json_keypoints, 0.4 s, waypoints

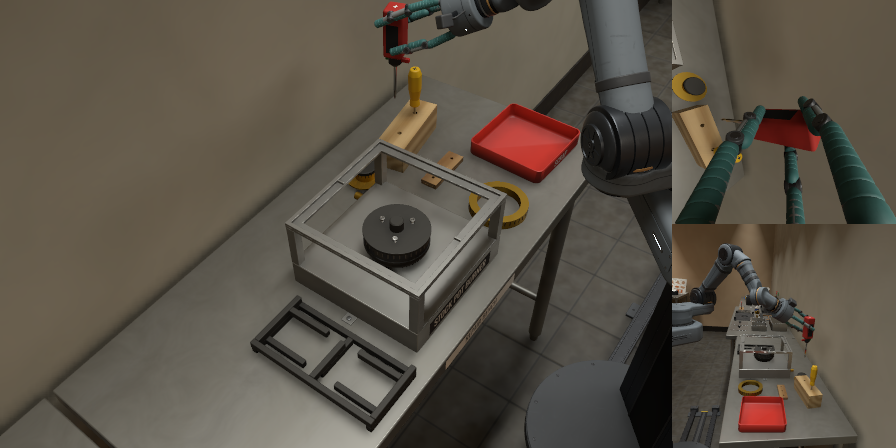R 513 -440 356, 80 -37 -48, 58 28 76, 60. Base. Camera 609 791 1087, 3 -69 -72, -100 3 -7
{"arm": {"points": [417.2, -395.6, 413.4, 489.5, -451.6, 326.1, 536.1, -429.3, 386.7]}, "base": [0.0, 0.0, 0.000]}

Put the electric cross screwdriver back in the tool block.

{"arm": {"points": [415.4, -410.5, 326.5, 485.9, -473.0, 246.4, 522.8, -460.7, 291.4]}, "base": [-0.3, -0.1, 0.001]}
